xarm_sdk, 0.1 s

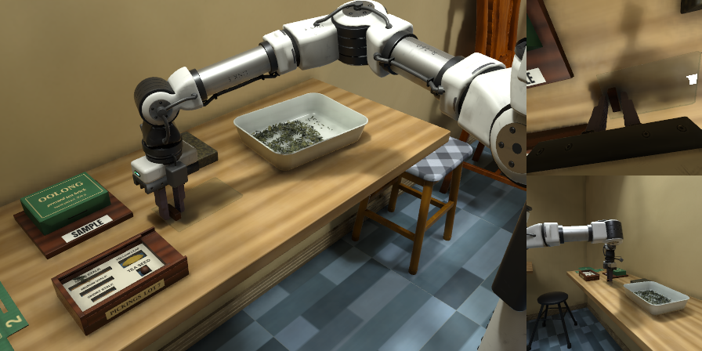R 664 375 800, 0 0 -100, 29 -96 0, 24. Base. Camera -69 535 1375, 74 -36 -57, -44 -90 -1
arm.set_servo_cartesian([664.1, 374.5, 799.6, -179.8, 0.0, 17.0])
arm.set_gripper_position(183)
base.move(0.0, 0.0, 0.0)

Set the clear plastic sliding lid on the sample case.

arm.set_servo_cartesian([664.1, 374.5, 796.6, -179.8, 0.0, 16.9])
base.move(-0.1, 0.0, 0.0)
